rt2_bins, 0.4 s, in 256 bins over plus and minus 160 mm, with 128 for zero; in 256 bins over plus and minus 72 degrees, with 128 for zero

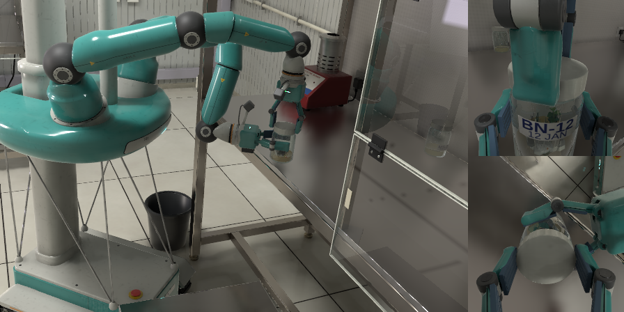R 594 77 861, -1 -1 -100, -100 4 1, 64. L 603 82 813, 98 22 0, 22 -98 0, 66. Camera 911 -1287 1414, -29 86 -43, 93 36 9

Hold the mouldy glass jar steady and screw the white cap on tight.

0 128 128 128 128 128 128 27 128 128 128 128 128 128 0
